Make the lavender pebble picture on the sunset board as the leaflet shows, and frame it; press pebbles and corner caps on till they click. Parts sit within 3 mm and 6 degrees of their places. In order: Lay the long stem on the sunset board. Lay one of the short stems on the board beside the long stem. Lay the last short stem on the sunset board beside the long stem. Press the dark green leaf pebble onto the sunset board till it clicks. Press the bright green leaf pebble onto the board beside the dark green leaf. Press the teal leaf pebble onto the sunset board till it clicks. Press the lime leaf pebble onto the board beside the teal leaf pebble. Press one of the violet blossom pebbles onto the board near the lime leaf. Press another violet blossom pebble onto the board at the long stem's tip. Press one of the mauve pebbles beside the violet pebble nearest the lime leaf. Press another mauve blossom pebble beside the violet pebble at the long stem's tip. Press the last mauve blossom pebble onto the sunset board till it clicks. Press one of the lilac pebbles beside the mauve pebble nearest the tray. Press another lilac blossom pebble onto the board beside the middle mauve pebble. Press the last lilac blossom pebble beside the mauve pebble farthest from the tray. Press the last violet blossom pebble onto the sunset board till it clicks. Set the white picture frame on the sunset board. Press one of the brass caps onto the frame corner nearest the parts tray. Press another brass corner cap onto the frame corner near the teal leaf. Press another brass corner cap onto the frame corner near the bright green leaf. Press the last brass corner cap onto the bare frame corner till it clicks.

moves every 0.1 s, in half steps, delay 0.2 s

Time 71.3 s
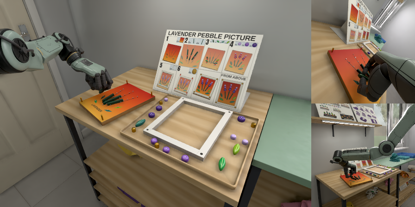C532 R432595431512599496594488467004t522540629i524571631m508553578r486550569e404527355

R500502500500498500500
hold
hold
hold
R500506500500502500500
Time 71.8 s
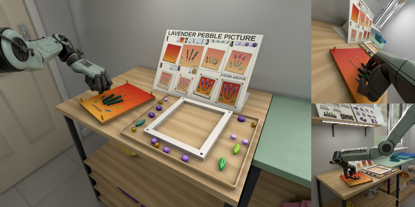C532 R432596431511599496594488468004t522540629i524571631m508553578r486550569e404527355

R500512500500504500500t502504499r500501500
R500516500
R500518500
R500516500
R500514500
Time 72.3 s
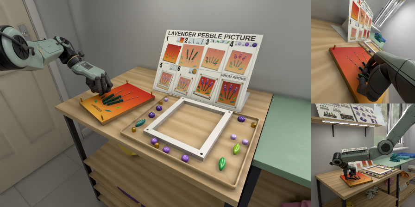C532 R432599431512599496593488466004t523540629i524571631m508553578r486551569e404526357

hold
R500502500
hold
hold
R500504500t500506497i501493497m500500501
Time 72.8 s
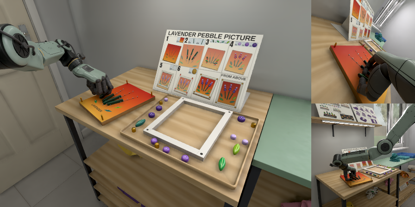C532 R432601431511599496593488466003t524540629i524571631m508553578r486551569e404525357

R500508500t500510495i501490495
R500514500i502490495m500500499r500500499
R500520500i502489494m500501498r500501499
R500524500r500501498
R500528500i502489495
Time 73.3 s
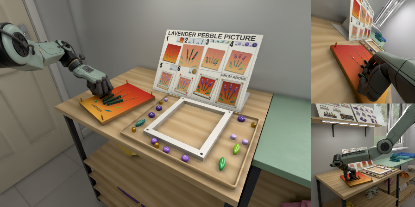C532 R432602431512599497593488466003t523540628i524571630m508554577r486551569e404524358

Rt501510496m500500499
R500526498
R500516498
R500504498
R500500498
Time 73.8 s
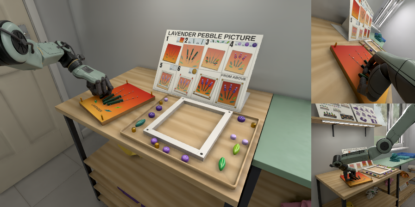C532 R432602431513599497593487466003t523541628i524572630m508554576r486552567e403524359

R500496498
hold
R500498500
hold
hold
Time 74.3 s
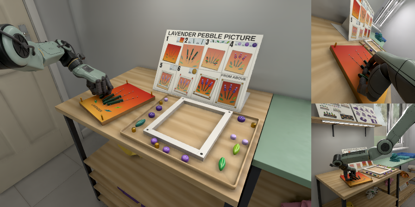C532 R432601431511599496593488466004t523540629i524571631m508554576r486552567e404525357

hold
hold
R500502500
hold
R500502500
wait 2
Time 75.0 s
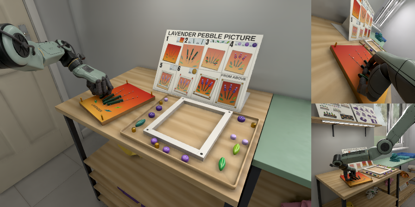C532 R432601431511599496593488466004t523540629i524571631m508554576r486552567e404525358

Rt500506497i501494497
Rt499500500i500499500
Rt500499500i500501500
hold
Rt501498500i500502500
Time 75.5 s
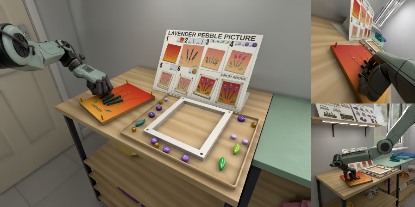C532 R432602431511599496593488466004t522540629i524571631m508554576r486552567e404525358

Rt500498500i500502500
Rt500496500i499505500
Rt500497500
hold
Rt499500500m500499506r500498505
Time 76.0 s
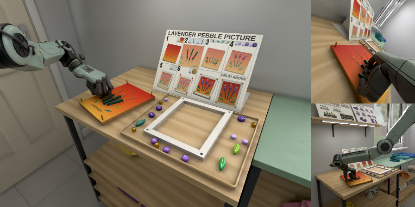C532 R432602431511599496593488466010t523536629i523576631m508554576r486552567e404525358

R500498500i500499500m500499507r500499506
R500494500t500501500m500500507r500499506
R500490500500500502500m500500507r500499506
R502486498503500506500m500499506r500499505
R502486498505500513500m500499505r500499505
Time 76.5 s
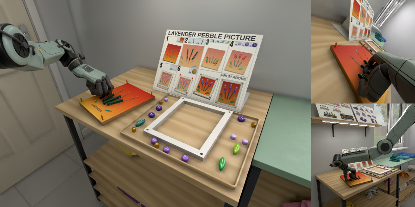C532 R432601431511599496593488466010t522536629i523576631m508553584r486550574e404525357

R504488498504500517500
R504492498505500513500
R502498500503500506500
R500500500
hold
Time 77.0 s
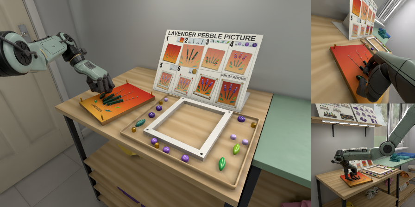C532 R432598431501600500594499466009t523537629i523576631m508552590r486549580e407529353

hold
hold
Rt500503500i501496500
Rt500504500i501494500
Ri501494500
Ri501494500
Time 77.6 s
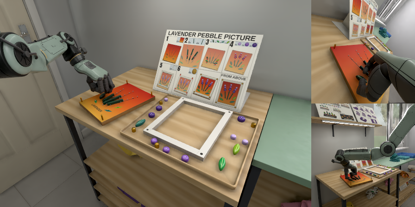C532 R432598431500600500594500466005t523539629i524573631m508552590r486549580e407529352

Rt500501500i501494500
Rt499503500i500494500
Rt500504500i500495500
Rt500505500
R498502498t500505499
